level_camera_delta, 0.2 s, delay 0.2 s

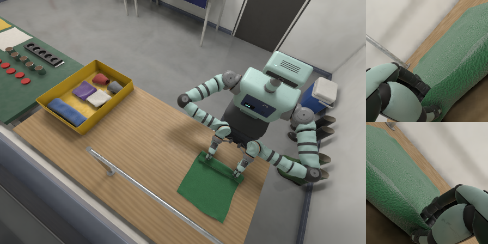R 260 998 361, -16 96 -24, -52 -29 -80, 11, tips 13 27 105, 18 51 105, 3 51 106. L 413 998 266, -15 96 -24, 52 28 80, 7, tips 14 -31 103, 17 -51 104, 3 -51 105. Base. Camera 1832, 8 85 52, 100 -10 0

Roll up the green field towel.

R510490514526500483496t500503499i500499500m500499500 L509490514526500483493t501489496i500509497m501504498
